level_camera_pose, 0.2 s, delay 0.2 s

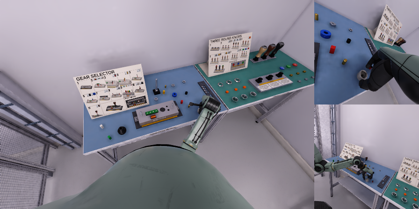R 314 762 506, 2 100 5, 41 -5 91, 30, tips 20 22 149, 20 90 150, 8 53 90, -14 48 80. Base. Camera 1650, 0 81 58, 100 0 0
R579691377502600505541495591030t500500500i500500500m500500500r500500500 B500500500

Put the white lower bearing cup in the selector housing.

R579693377502600505541495591030r499500500
